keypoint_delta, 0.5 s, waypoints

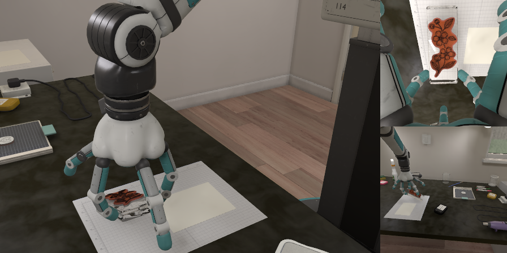R -87 354 464, -3 100 2, 91 3 -42, 158, tips 0 -118 127, 109 -36 131, 22 29 149, -67 92 131, -34 -12 148. Camera 428, 0 44 90, 100 0 0

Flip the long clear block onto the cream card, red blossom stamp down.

R478443533484473536481519539t500500500i502499498m496496499r499502498l505503499
